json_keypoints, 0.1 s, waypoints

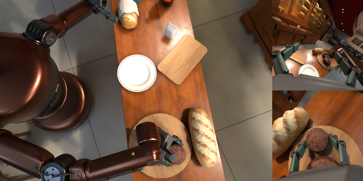R 910 14 48, 57 -6 -82, -11 -99 0, 88. L 502 425 305, 97 -24 -7, -21 -93 31, 138. Camera 729 3 999, -10 21 -97, 91 42 0
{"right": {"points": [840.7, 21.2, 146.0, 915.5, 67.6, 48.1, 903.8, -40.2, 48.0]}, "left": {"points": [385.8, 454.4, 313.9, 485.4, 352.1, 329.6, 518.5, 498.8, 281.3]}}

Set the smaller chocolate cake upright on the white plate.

{"right": {"points": [839.7, 21.6, 147.2, 914.1, 61.2, 49.5, 904.2, -33.1, 49.7]}, "left": {"points": [385.6, 454.3, 313.9, 485.2, 351.9, 329.6, 518.3, 498.7, 281.4]}}
